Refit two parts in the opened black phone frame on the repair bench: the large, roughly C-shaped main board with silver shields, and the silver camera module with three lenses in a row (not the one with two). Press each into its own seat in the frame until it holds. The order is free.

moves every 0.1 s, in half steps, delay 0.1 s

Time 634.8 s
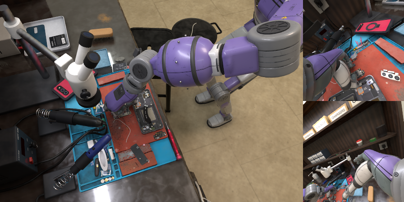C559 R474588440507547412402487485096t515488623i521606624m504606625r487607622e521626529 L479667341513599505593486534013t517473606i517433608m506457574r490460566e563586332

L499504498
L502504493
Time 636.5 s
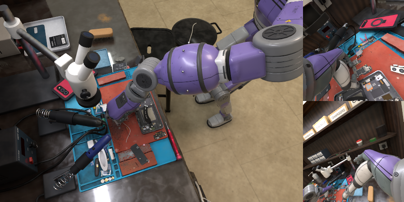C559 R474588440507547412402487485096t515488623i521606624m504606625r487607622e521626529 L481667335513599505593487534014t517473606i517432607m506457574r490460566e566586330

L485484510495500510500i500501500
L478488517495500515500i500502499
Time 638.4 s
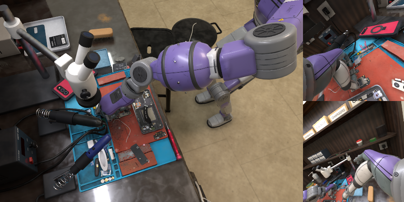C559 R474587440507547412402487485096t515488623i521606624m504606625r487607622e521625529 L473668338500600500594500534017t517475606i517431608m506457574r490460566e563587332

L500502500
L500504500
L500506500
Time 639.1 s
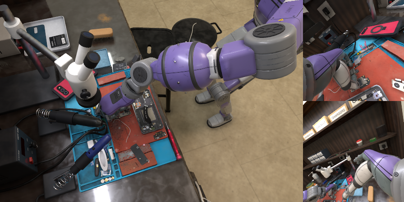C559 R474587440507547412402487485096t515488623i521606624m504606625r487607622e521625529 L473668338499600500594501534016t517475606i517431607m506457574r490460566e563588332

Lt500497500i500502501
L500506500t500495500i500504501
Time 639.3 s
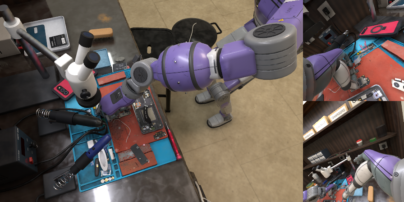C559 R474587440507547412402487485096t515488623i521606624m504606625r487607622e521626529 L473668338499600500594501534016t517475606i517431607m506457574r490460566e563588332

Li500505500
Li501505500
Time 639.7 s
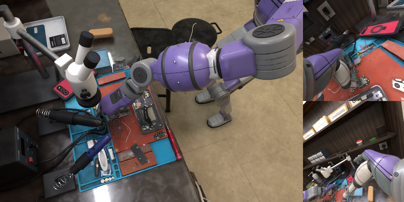C559 R474588440507547412402487485096t515488623i521606624m504606625r487607622e521626529 L472668338499600500594501534010t517471606i518435607m506457574r490460566e562588332

Li500502500
Lt500499499i500502499
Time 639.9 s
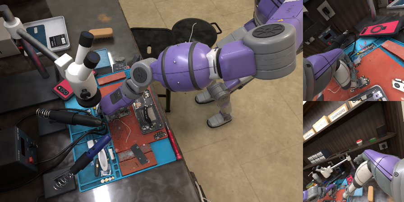C559 R474587440507547412402487485096t515488623i521606624m504606625r487607622e521626529 L473668338499600500594501534008t517470607i518437608m506457574r490460566e562588332

Lt500498498i500503498m500500497r500500498
Lt501497498i501505498r500500497
L502506499i501505499m500500497r500500497
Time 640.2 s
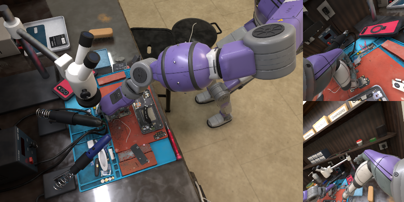C559 R474587440507547412402487485096t515488623i521606624m504606625r487607622e521626529 L473668338500600500594500534008t517470606i518437607m506457572r490459565e562588332

Lm500500497r500500497
Lt500497499r500499498
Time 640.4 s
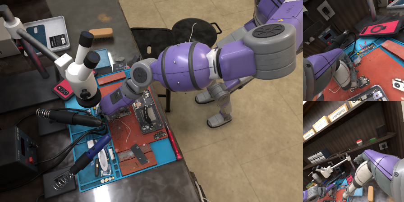C559 R474587440507547412402487485096t515488623i521606624m504606625r487607622e521625529 L473668337499600500594501534008t518470606i518437607m506457571r490459563e562588332

Lr500499498
hold
L500500500500500500500
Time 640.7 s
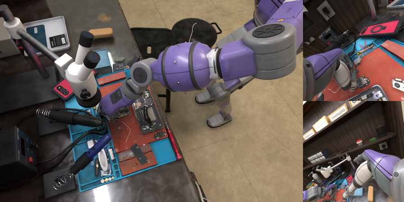C559 R474587440507547412402487485096t515488623i521606624m504606625r487607622e521625529 L473668337499600500594501534008t517470606i518437607m506457569r490459561e562588332

L500496500
L503492501e506506493
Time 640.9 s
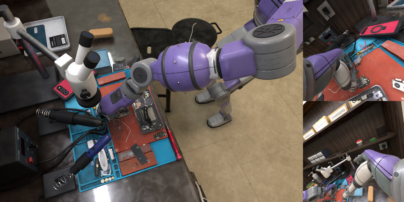C559 R474588440507547412402487485096t515488623i521606624m504606625r487607622e521626529 L473668337499600500594501534008t517470607i518438608m506457569r490458561e563588332

L507482506e513506489
L514478514t501494497i501506497m500499498r500500499e515494490
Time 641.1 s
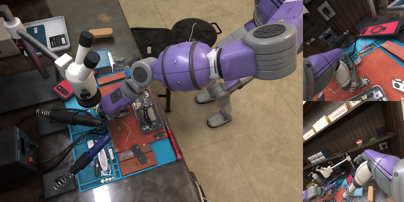C559 R474588440507547412402487485096t515488623i521606624m504606625r487607622e521626529 L473667338499600500594501534008t517470607i518438608m506457569r490458561e563588331

L525480527500502500500e519486489
L535490538t501493497i501507497m500500497r500499498
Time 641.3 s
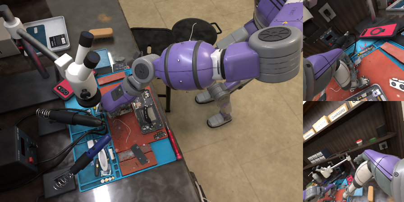C559 R474587440507547412402487485096t515488623i521606624m504606625r487607622e521625529 L474665339499600500594501534008t518470607i518438608m506456568r490458560e565588330

L532496535501502497500
L522496526t500492496i501509496m500499497r500499498
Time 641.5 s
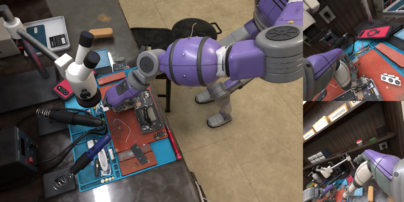C559 R474588440507547412402487485096t515488623i521606624m504606625r487607622e521625529 L478664343499600500594501533008t518470607i518438608m506456567r490458559e567586329

L514498514
L506500504500502500500
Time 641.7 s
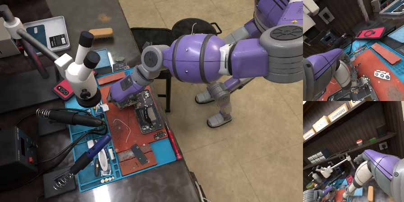C559 R474588440507547412402487485096t515488623i521606624m504606625r487607622e521625529 L481663346500600500594500533008t518470607i518438608m506456565r490457558e569585328

Lm500500499r500500498
hold
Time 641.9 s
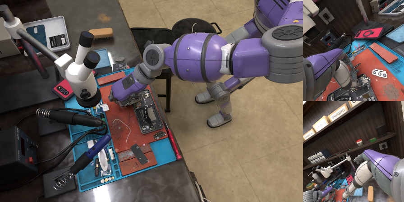C559 R474587440507547412402487485096t515488623i521606624m504606625r487607622e521625529 L481663347500600500595500532008t518470607i518438608m506455564r490457557e569585328

hold
hold
L514502503507502502500
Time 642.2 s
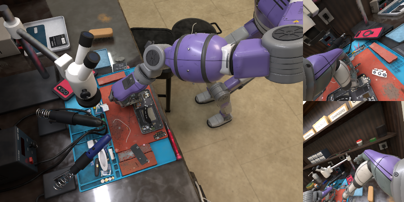C559 R474587440507547412402487485096t515488623i521606624m504606625r487607622e521625529 L481663347500600500595500532008t518470607i518438608m506455563r490457556e569585328

L528504507515506505500
L533504507515508507500
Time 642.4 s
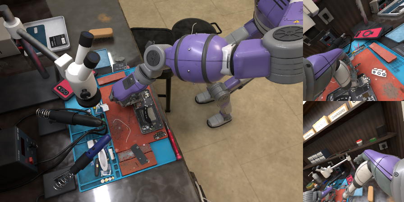C559 R474588440507547412402487485096t515488623i521606624m504606625r487607622e521625529 L483664347500600502595500532008t518470607i518438608m506455563r490457556e571585327

L530506506515506505500
L522510502510504503500
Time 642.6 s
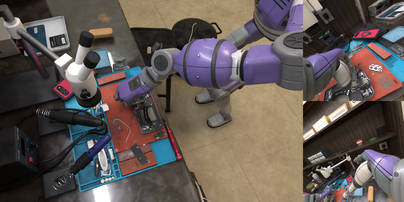C559 R474587440507547412402487485096t515488623i521606624m504606625r487607622e521625529 L486664348497600508596501529008t518470607i518438608m506455563r490457556e575587324

L516512496
L510508492
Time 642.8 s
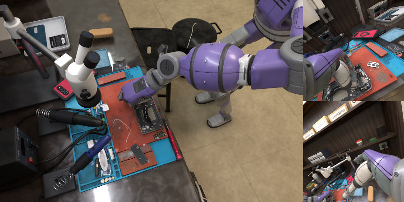C559 R474587440507547412402487485096t515488623i521606624m504606625r487607622e521625529 L489665349496599512596501527008t518470607i518438608m506455563r490457556e578588323

L507504489501500502500
L504500492
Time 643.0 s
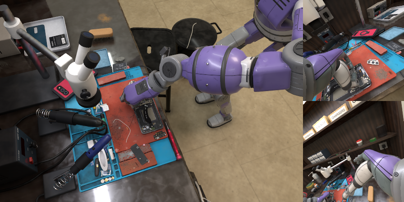C559 R474588440507547412402487485096t515488623i521606624m504606625r487607622e521625529 L490666348496599512596501527008t518470607i518438608m506455563r490457556e580588322

L501500497500500500500
L498502501495500498500
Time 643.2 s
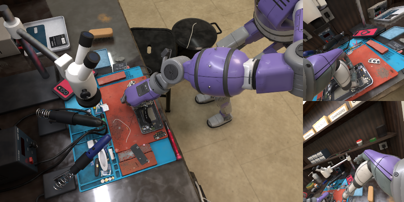C559 R474587440507547412402487485096t515488623i521606624m504606625r487607622e521625529 L490666347495599512596502527008t518470607i518438608m506455563r490457556e581588322

L498504501489500498500t499491495
L499504503489500498500
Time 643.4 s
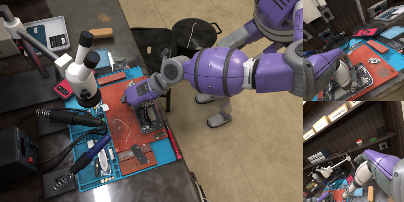C559 R474587440507547412402487485096t515488623i521606624m504606625r487607622e521625529 L490666347495599511596501527008t518470607i518438608m506455563r490457556e580588322

L501504502491500499500t499494497i501507497
L500504500494500500500t500498499i500502499
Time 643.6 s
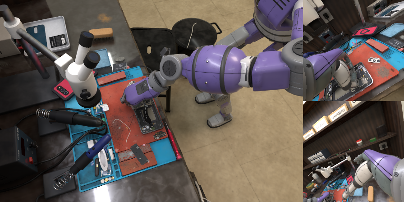C559 R474587440507547412402487485096t515488623i521606624m504606625r487607622e521625529 L490666347496600506596502527008t518470607i518438608m506455563r490457556e579588322

L500504500497500499500t501501500i500499500
Lt500502500
